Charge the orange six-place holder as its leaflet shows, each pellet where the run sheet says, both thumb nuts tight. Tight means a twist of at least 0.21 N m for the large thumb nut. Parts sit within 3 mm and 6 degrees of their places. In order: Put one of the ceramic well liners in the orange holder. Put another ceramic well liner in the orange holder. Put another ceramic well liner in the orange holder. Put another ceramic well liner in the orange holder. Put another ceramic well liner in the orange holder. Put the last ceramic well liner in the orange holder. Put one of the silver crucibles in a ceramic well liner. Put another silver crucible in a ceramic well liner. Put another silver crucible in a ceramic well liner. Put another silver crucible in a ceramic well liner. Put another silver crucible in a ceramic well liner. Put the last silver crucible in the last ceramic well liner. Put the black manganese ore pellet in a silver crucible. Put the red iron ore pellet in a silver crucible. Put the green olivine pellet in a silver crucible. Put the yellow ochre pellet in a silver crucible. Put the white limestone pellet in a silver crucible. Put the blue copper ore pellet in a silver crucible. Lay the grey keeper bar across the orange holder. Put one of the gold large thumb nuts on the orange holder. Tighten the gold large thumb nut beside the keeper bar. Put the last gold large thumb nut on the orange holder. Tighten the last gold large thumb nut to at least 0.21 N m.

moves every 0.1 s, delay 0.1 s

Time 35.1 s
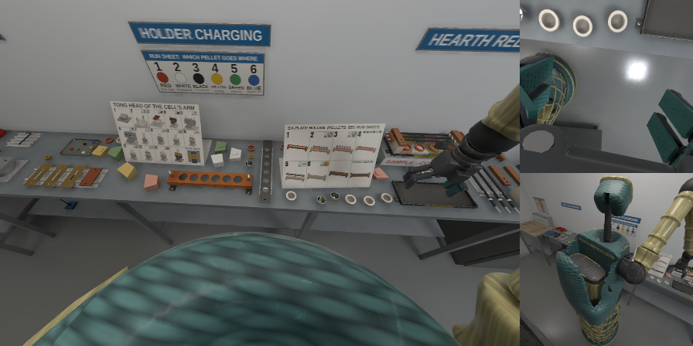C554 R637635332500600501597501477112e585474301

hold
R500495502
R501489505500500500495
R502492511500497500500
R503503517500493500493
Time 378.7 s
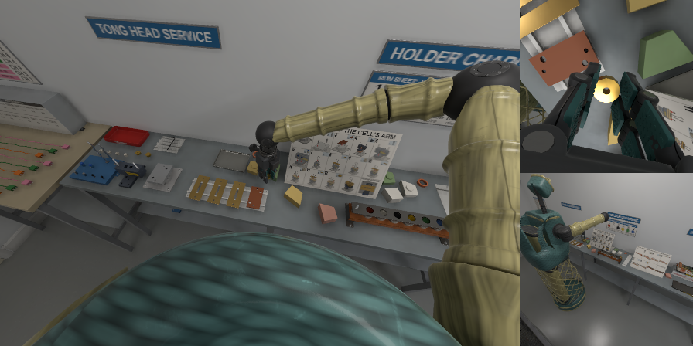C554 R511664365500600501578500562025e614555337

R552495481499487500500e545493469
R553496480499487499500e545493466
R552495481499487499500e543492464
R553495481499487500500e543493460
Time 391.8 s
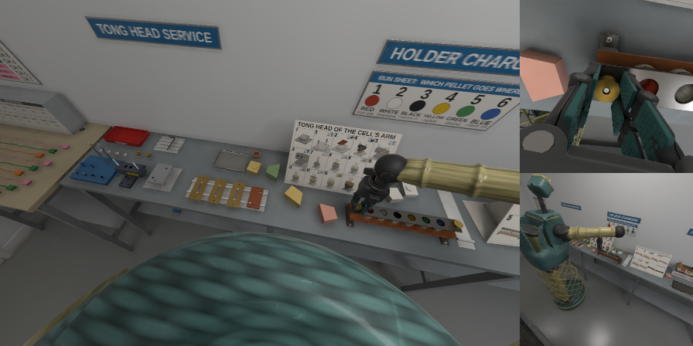C554 R597669333499600500585501448025e679561262

R499501499500552498500
R499501499500552499500
R499501499500551499500e501505499
R499501499500551499500
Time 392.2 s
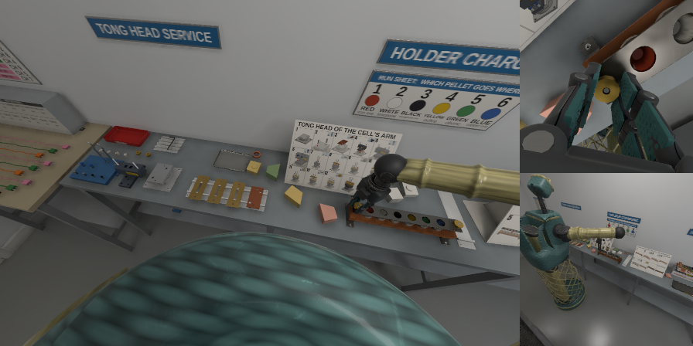C554 R597669333500600500534500406025e679562261

R499501499500545499500e501505499
R499501499500536499513
R499501499500522499500
hold
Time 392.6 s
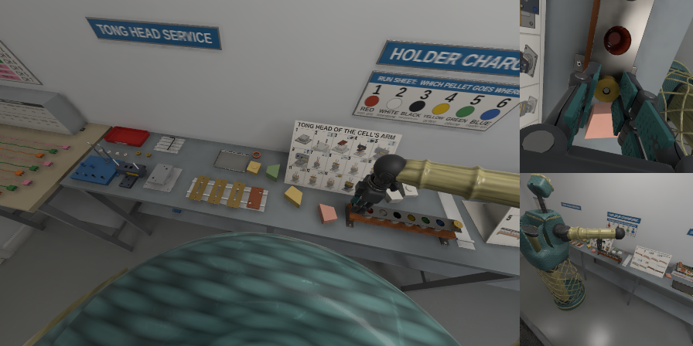C554 R597670333500600500464500407035e679565261

hold
hold
R499499500500489501500
R499499500500476501500e500500499
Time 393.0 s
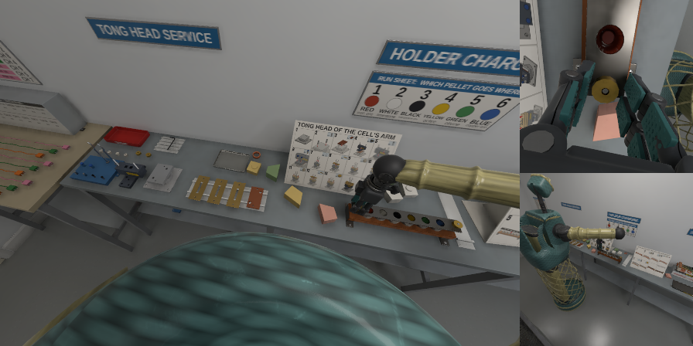C554 R597670333500600500462500408039e679565261

R500499500500463500500
R500500500500454500500e499496502
R500500500499450501500
R500500500499449501500e500497500
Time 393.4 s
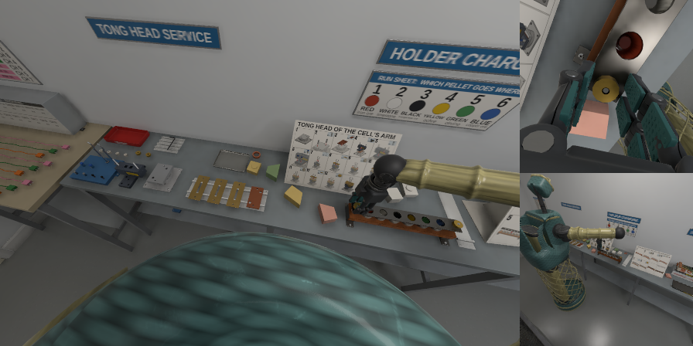C554 R597669333500600500521500402038e679563261

R499499501499449501500
R499499500499448501500e500496501
R499499500500448501500
R499500500500448501500
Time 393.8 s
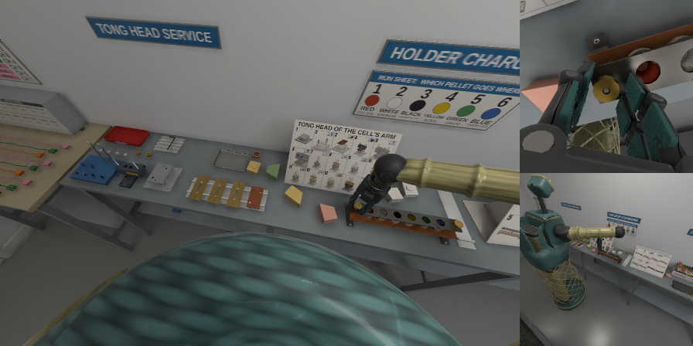C554 R597669333500600500583500445038e679561262

R500500500499448501500e499496502
R500500500499448500500
R500500500500448500500
R499499500500449501500e498495503
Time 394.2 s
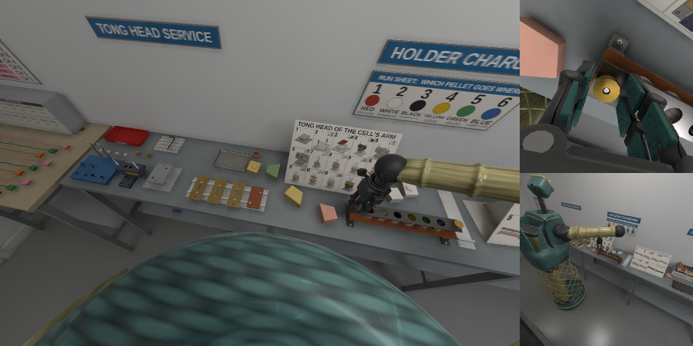C554 R597669333500600500598500520038e678558263

R499499500499449501500
R500500500499448501500e499496502
R500500500500448501500
R500500500500448501500e498495502
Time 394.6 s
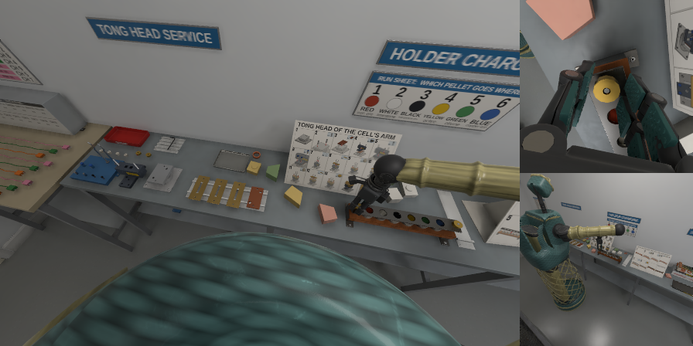C554 R597669333500600500556500583038e677556264

R499499500499448500500e498495504
R499499500499448500500
R499499500499449501500e498493503
R500499500499449501500e500495500
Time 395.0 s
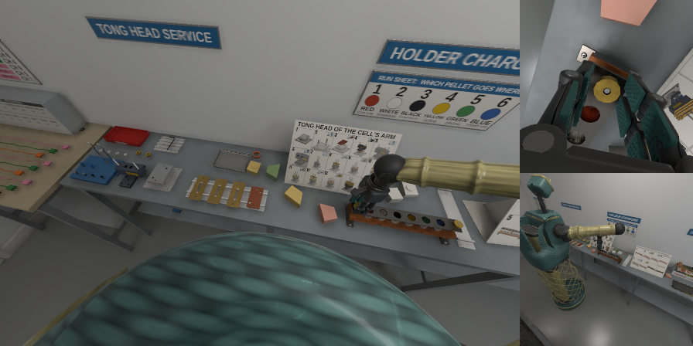C554 R597669333500600500482500598038e676553265

R500500500500448501500
R500500500500448501500e498494502
R499499500499455501500
R499499500499465500500e500497501
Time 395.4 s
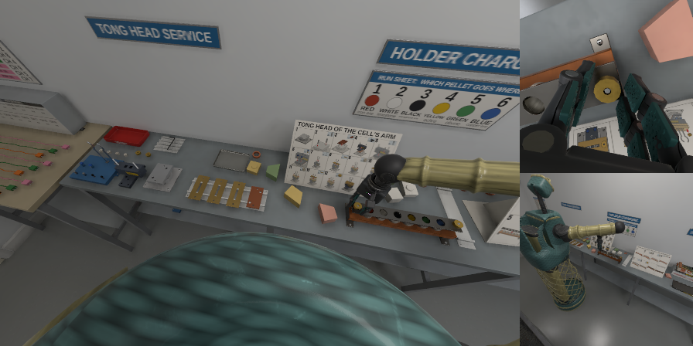C554 R597669333500600500424500565038e676551266

R500500500500479500500
R500500499500492500500
hold
hold
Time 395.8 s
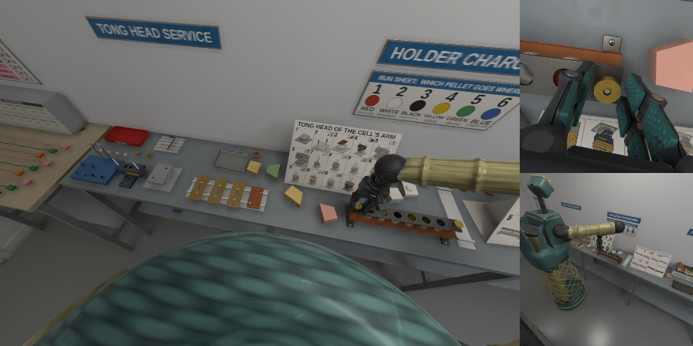C554 R597669333500600500406500535038e675551267

R499500501500500500484
hold
hold
hold
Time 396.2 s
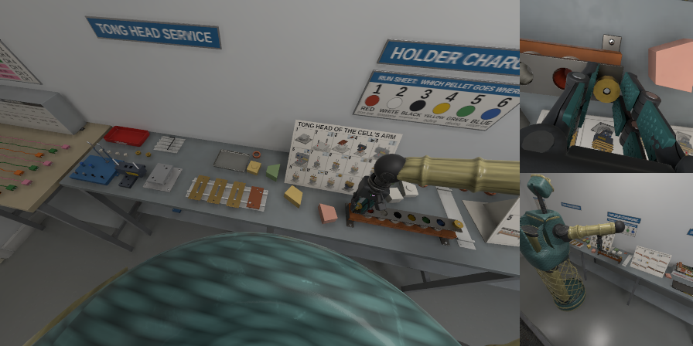C554 R597669333500600500406500535026e676551267

R500500499500501500500
R500500499500511500496
R500500499500523499500
R500500499500536499500e501504499
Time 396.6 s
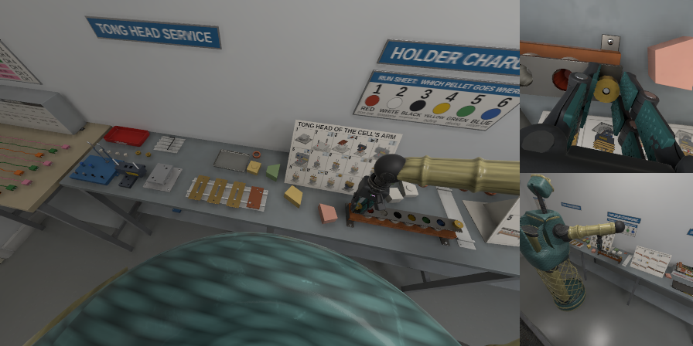C554 R597669333500600500411500545026e676551267

R500500499500547499500
R500500499500552499500e502507497
R500500499501552498500
R500500499501552498500e502508497
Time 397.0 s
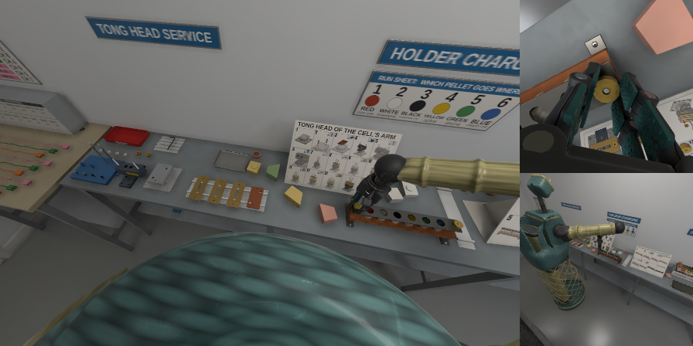C554 R597669333499600500460500592026e677553265

R500500500500552499500
R500500499500552499500e502506498
R500500499500552499500
R500500499500553499500e502506497
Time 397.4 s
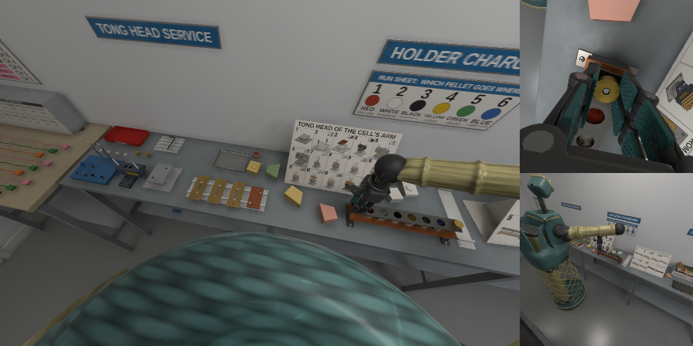C554 R597669333500600500535500594026e677556264

R500500499500552499500
R500500499501552499500e501508497
R499500499501552498500
R499500499500552498500e501506500
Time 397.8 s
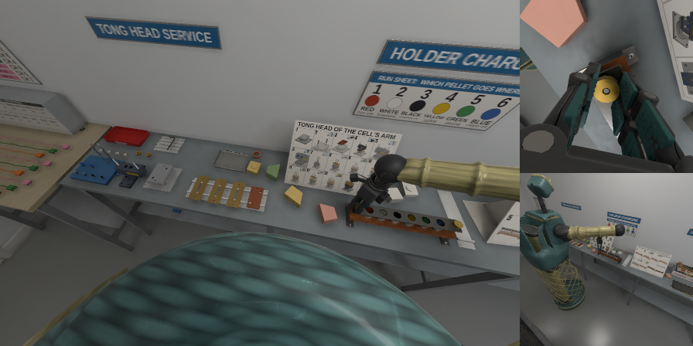C554 R597669333499600500591500541026e678558263

R499500499500552499500
R499500499501553499500e501505498
R499500499500552499500
R499500499500552499500e501508498
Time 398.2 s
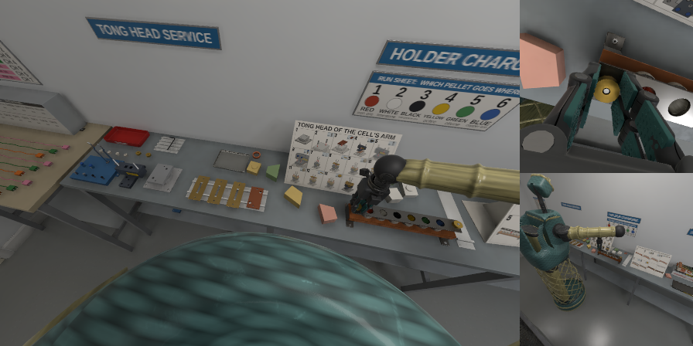C554 R597669333500600501594500465026e679561262

R499500499500552499500
R499500499500552499500
R499500499500552499500e500505500
R499500499500552499500
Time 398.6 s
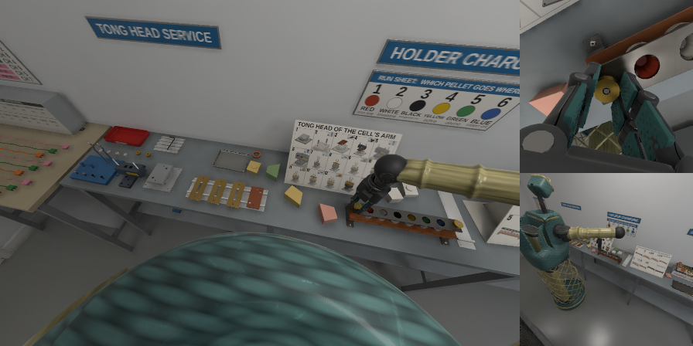C554 R597669333500600500543500410026e679563261

R499500499500551499500e501507498
R499500499500545499500
R499500499500536499512
R499500499500522499500
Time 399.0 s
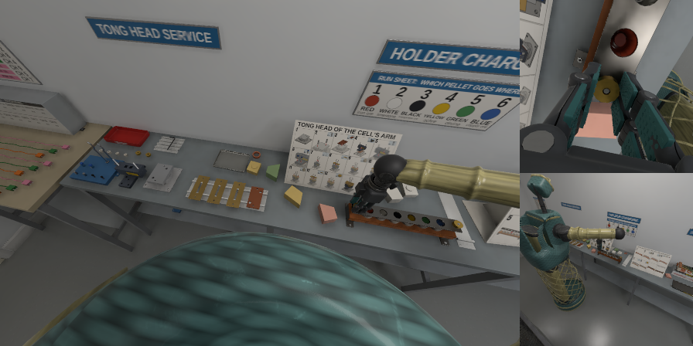C554 R597669333500600500474500403026e679565260

hold
hold
hold
R500500501500490500500
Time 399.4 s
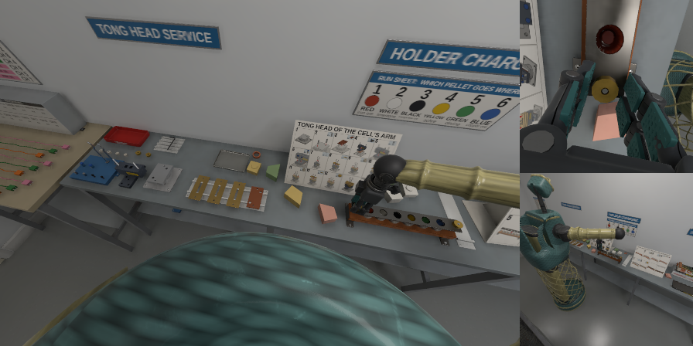C554 R597669333500600500462500408038e679565261

R499500500500477500500e501500499
R499499500500463501500
R500500500499454501500
R500499500499449501500e499496502
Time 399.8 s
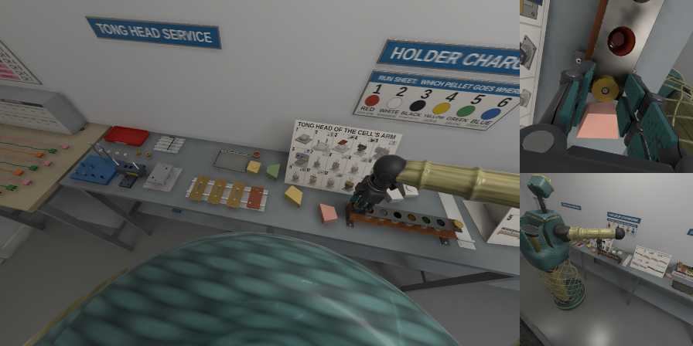C554 R597669333500600500502500400038e679563261

R499500500499449501500
R499500500500448501500
R500499500500448501500e499495501
R499499500499448501500
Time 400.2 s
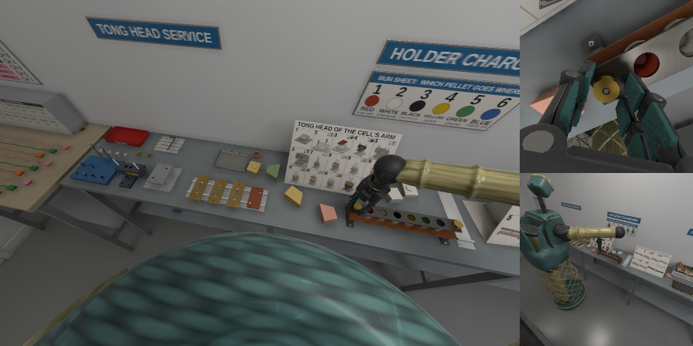C554 R597670333500600500571500430038e679561262

R499500500499448500500e500496502
R500500500500448500500
R500500500500449501500e499495501
R499499500499449501500
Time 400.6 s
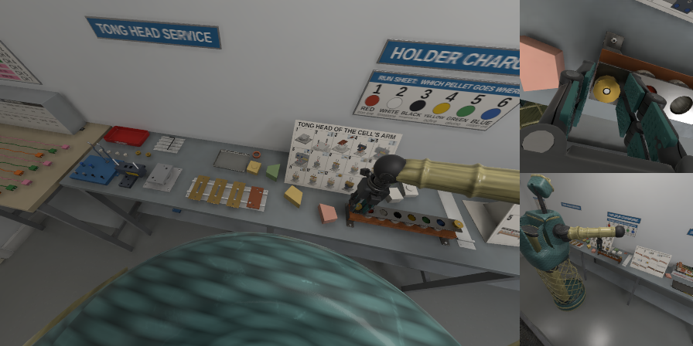C554 R597669333500600500600500491038e678560262

R499500500499448501500e498495504
R500499501500448501500
R500499500500448501500e498496502
R500499499499448500500
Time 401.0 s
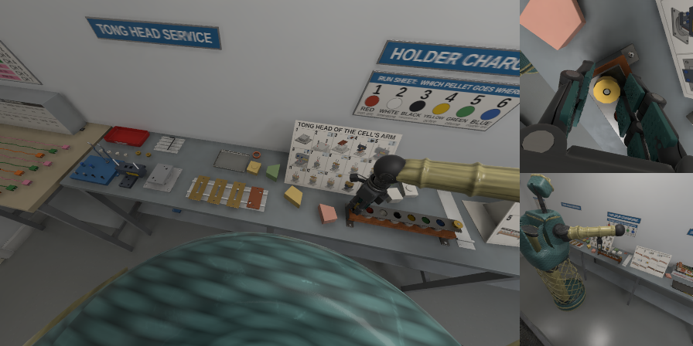C554 R597670333499600500578500563038e678557264

R499500499499449500500e498495504
R499499501500449501500
R500500500500449501500e499496500
R500500500499448501500
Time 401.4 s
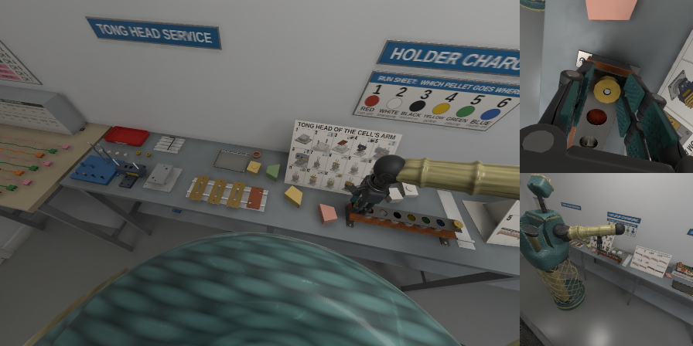C554 R597669333500600500502500600038e677554265

R499500500499448501500e499495502
R499499501499448501500
R499500499499449501500e499495502
R500499500500456501500
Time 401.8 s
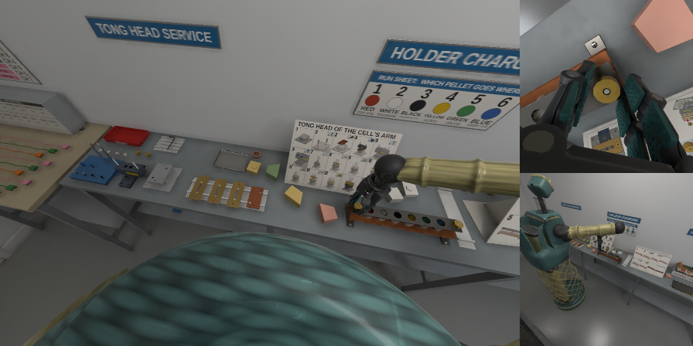C554 R597669333500600500438500578038e676552266

R500499500500464500500
R500499500500478500500e499498501
R499500500500492500500
hold
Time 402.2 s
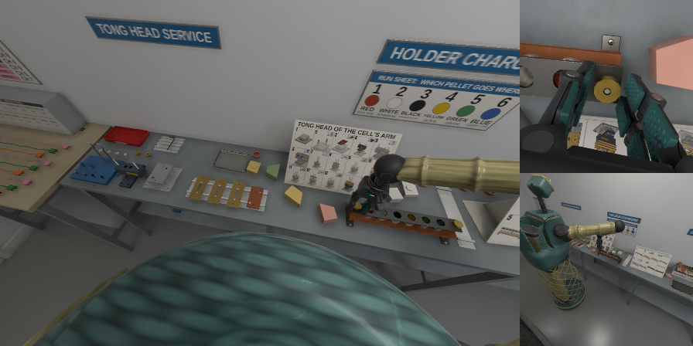C554 R597669333500600500407500537038e675550267

hold
R499499500500500500484
hold
hold
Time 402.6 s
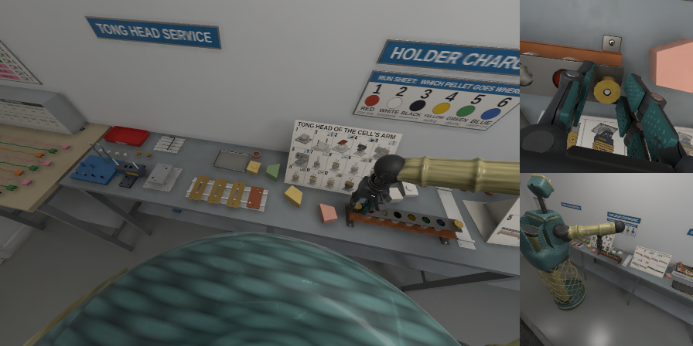C554 R597669333500600500406500535026e675550267

R500500500
R500500500500505500500
R500500500500517499500
R500500500500530499500e502505498
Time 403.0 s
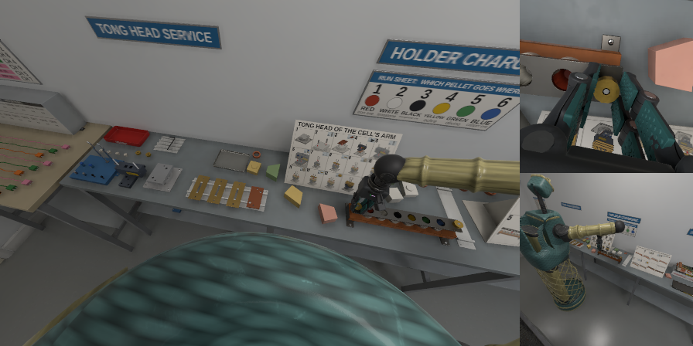C554 R597669333500600500409500541026e675550267

R500500500500542499500
R500500500501549499500e503506496
R500500500501552499500
R500500500500552499500e501506499
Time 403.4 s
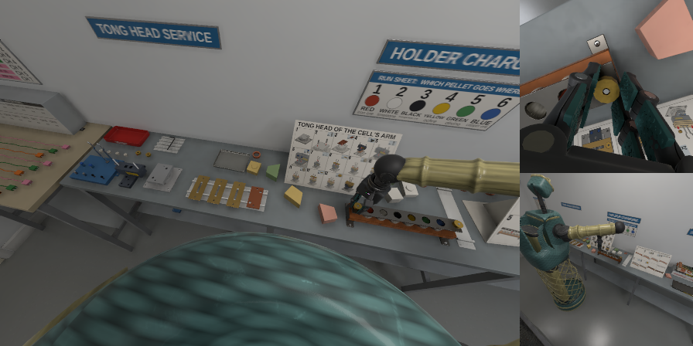C554 R597669333499600500443500582026e676553266

R500500500500551499500
R500500500500552498500e502507498
R500500499500552498500
R500500499501551499500e502506496
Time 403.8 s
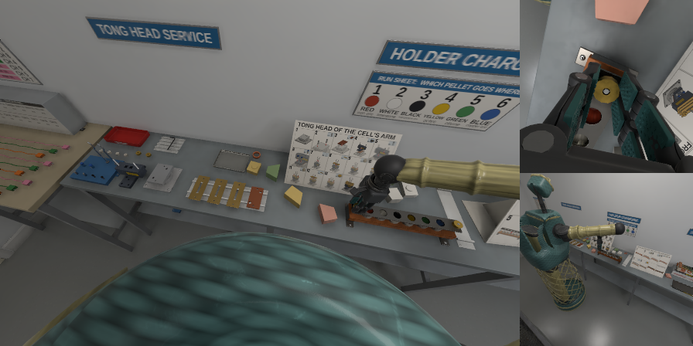C554 R597669333500600500527500596026e677556264

R500500499501552499500
R500500499500552499500e502507497
R500500499500552499500
R500500499500551499500e501506498
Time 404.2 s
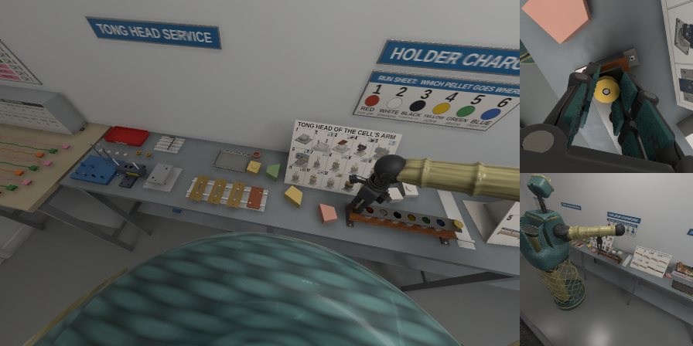C554 R597669333499600500587501549026e678558263

R499500499500551498500
R499500499500552498500e502506498
R499500499501552498500
R499500499501551499500
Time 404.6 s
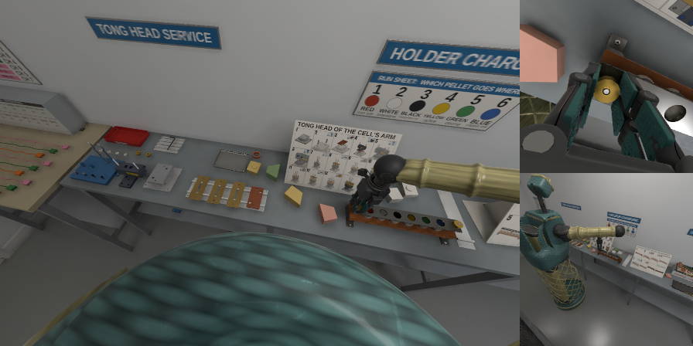C554 R597669333500600500599500484026e678560262

R499500499500552499500e500506500
R499500499500552499500
R499500499500552499500e502506497
R499500499500551499500
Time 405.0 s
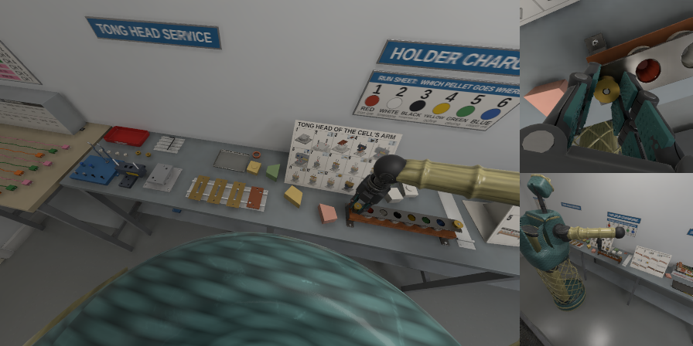C554 R597670333500600500551500414026e679563261

R499500499500551499500e501507498
R499500499500548499500
R499500499500541499500
R499500499500530499512
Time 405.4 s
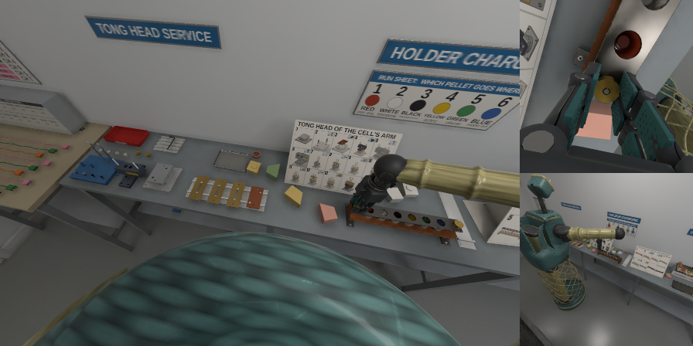C554 R597669333500600500488500401026e679564260

R499500499500515499500
hold
hold
R499500501500494500500
